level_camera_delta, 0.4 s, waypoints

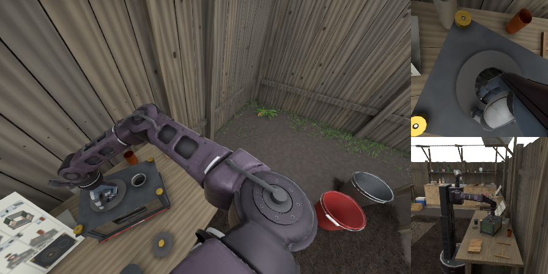R -373 540 166, 10 74 -66, -6 67 74, 8, tips 14 35 101, 19 56 105, 4 55 106, -8 36 47, -18 35 42. Base. Head -52 46. Camera 1434, 0 72 69, 100 0 0

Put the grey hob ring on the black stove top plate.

R501501500500500500505t499496500i500503500m500504500r500500500l500500500 B500500500
